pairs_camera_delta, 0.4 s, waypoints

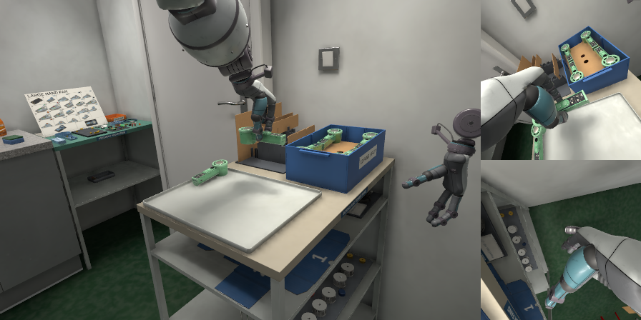R 533 124 901, -77 63 10, 64 75 17, 119, tips 21 -14 152, 30 130 154, 6 130 155. L 68 -81 924, 3 95 31, -52 28 -81, 10, tips 21 -37 153, 23 -78 155, 9 -55 80. Base. Camera 1237, -7 -94 -33

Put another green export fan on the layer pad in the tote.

R: position x=+0 y=-1 z=+0 thumb thumb_x=+0 thumb_y=+0 thumb_z=+0 index index_x=+0 index_y=+0 index_z=+0 middle middle_x=+0 middle_y=+0 middle_z=+0 | L: position x=+64 y=-11 z=+17 rotation rx=-0.7 ry=-23.8 rz=-8.1 grip=-10 thumb thumb_x=+2 thumb_y=-16 thumb_z=-5 index index_x=+2 index_y=+17 index_z=-5 middle middle_x=+0 middle_y=+0 middle_z=+0 | base forward=+0 left=+0 turn_left=+0.0
